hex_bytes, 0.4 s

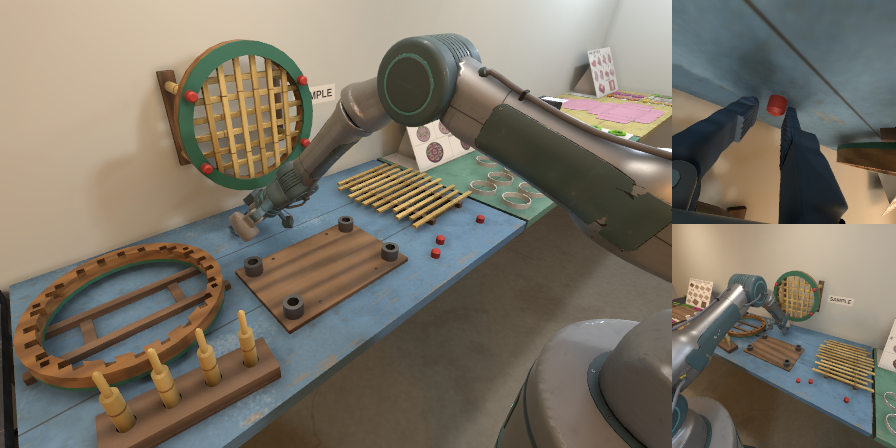R -258 493 748, -70 67 25, -34 0 -94, 32. Base. Camera 516, 0 54 84, 100 0 0

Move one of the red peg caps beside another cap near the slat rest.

8067FE8087FD80B801DC9800800800
